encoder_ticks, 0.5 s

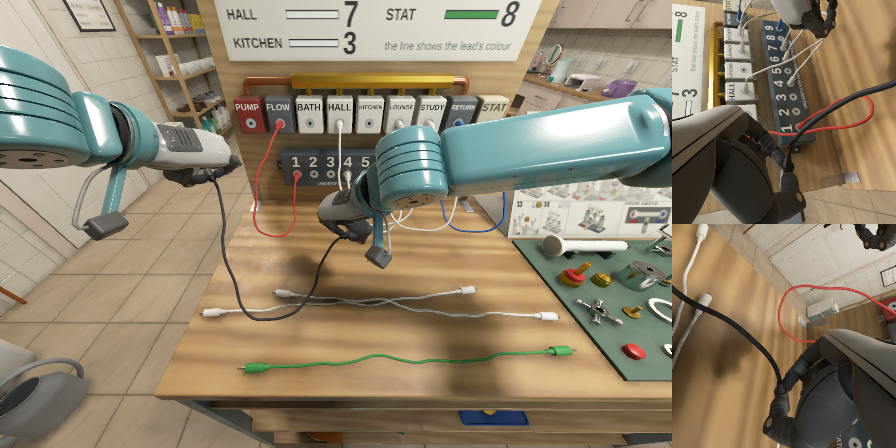R joints 125 26 -104 116 69 -58 36, 510 -21 107, 27 -20 -94, 54 84 -3, 3, tips 18 33 107, 18 58 109, 7 45 62. L joints 144 59 -110 130 64 -59 14, 541 214 219, 59 35 -73, -57 82 -6, 3, tips 19 -34 107, 18 -58 108, 7 -45 62. Torso joints 201. Base. Head 0 41. Camera 198 0 412, 75 0 -66, 0 -100 0
3467,2346,867,3369,2829,1388,2461,3,18,33,107,18,58,109,7,45,62,3681,2717,794,3526,2772,1380,2206,3,19,-34,107,18,-58,108,7,-45,62,201,0,0,2048,2049,2518

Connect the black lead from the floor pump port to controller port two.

3419,2263,868,3215,2814,1557,2228,0,20,52,96,22,41,97,7,45,63,3624,2716,830,3299,3118,1577,1677,0,21,-55,93,23,-38,94,6,-45,62,202,0,0,2048,2049,2518
